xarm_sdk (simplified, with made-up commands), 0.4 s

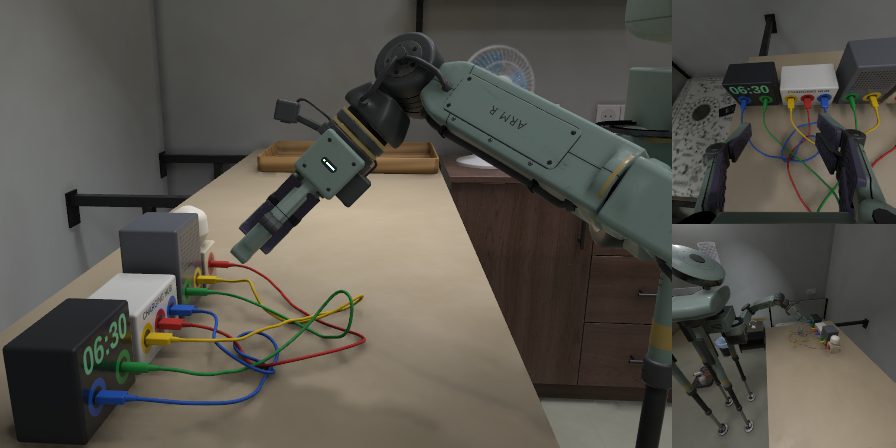R 702 175 157, 70 10 -71, 3 -99 -11, 80. Base. Camera 561 814 354, 8 -96 -26, -100 -8 0
arm.set_servo_cartesian([702.3, 174.9, 157.2, -171.1, -44.4, -4.2])
arm.set_gripper_position(570)
base.move(0.0, 0.0, 0.0)

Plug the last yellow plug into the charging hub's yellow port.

finish()
